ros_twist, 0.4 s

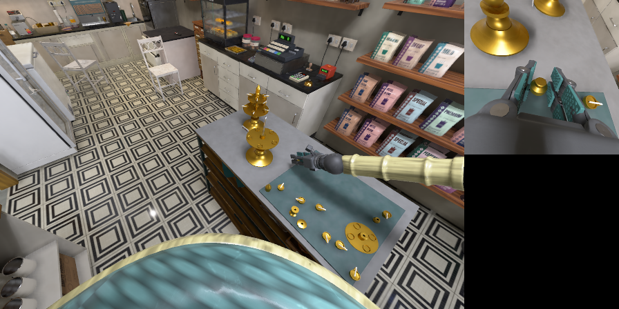R 824 -55 937, 52 57 -64, 74 -68 0, 31. Base. Camera 123 29 1643, 62 26 -74, 39 -92 0

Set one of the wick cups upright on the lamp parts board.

twist: {linear: {x: -0.014, y: -0.056, z: -0.012}, angular: {x: -0.29, y: 0.42, z: -0.90}}
gripper: {position: 0.028}
cmd_vel: {linear: {x: 0.000, y: 0.000}, angular: {z: 0.000}}
